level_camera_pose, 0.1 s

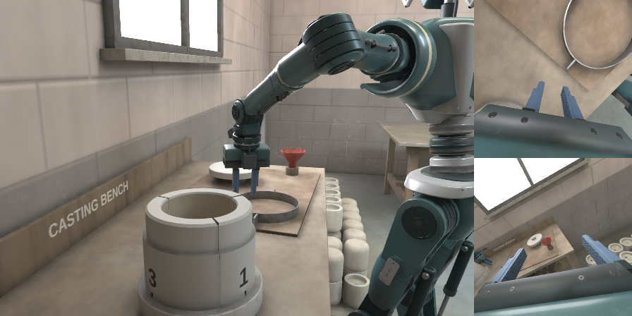R 698 49 1478, -92 22 33, 37 20 91, 110. L 22 309 923, -2 99 10, 99 1 17, 34. Base. Camera 434, 0 23 97, 100 -1 0
R675512620408522533537520591110 L505577481498599510599501517034 B500500500

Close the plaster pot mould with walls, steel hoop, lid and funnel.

L508581486499600507600501501034
